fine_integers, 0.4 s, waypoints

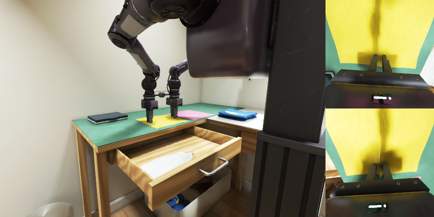R 519 -213 813, 0 0 -100, 100 -4 0, 18. L 528 -27 813, 0 0 -100, -100 5 0, 14. Base. Camera -169 450 1031, 76 -63 -17, -64 -77 0
51910,-21329,81321,-22688,-21708,-17,1847,52823,-2702,81318,-21642,22755,12,1370,0,0,0

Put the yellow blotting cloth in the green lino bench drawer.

51889,-21322,81135,-22722,-21672,-42,1325,52745,-2720,81148,-21683,22701,-10,820,0,-2,0
